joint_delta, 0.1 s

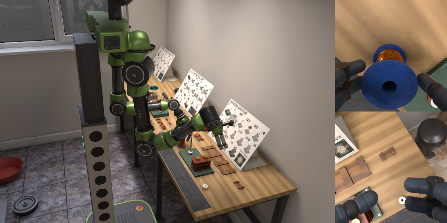R joints 30 -1 131 48 -104 99, 476 -332 285, 40 -13 -91, -41 -91 -5, 28, tips 0 -23 129, 12 22 131, -12 22 130. L joints -16 -9 107 22 -63 144, 438 92 67, 1 0 -100, 67 -74 1, 61, tips 0 40 145, 12 -39 146, -12 -38 147. Torso joints 699. Base. Camera -198 -1322 1074, 31 83 -47, 94 -34 3

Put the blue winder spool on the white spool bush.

R500500500500500500501t500500500i500500500m500500500 L500500500500500500490t500496500i500504500m500504500 B500500500
